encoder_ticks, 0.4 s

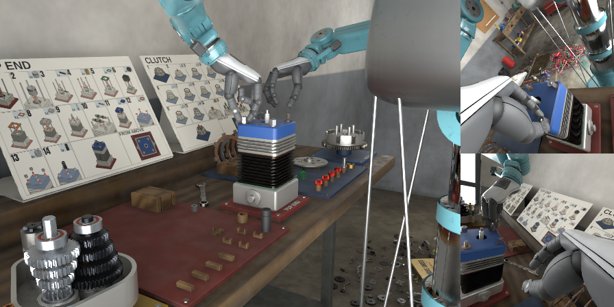R joints 50 4 -28 35 79 -71 -53, 516 -29 210, -32 39 -86, 52 84 19, 21, tips 15 29 125, 21 65 125, 4 65 125. L joints 56 34 -72 72 102 -73 -86, 432 157 200, 0 -1 -100, 37 93 -1, 0, tips 15 -37 124, 16 -60 125, 7 -45 63. Torso joints 513. Base. Camera -312 704 340, 80 -55 -23, -57 -82 -1
2614,2090,1732,2448,2948,1238,1440,21,15,29,125,21,65,125,4,65,125,2687,2436,1232,2867,3204,1223,1071,0,15,-37,124,16,-60,125,7,-45,63,513,0,0,2048

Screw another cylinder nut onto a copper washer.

2612,2091,1732,2453,2948,1238,1442,21,16,29,124,21,65,125,4,65,125,2776,2240,1156,2614,3151,928,585,0,17,-50,119,18,-46,120,7,-44,64,513,0,0,2048
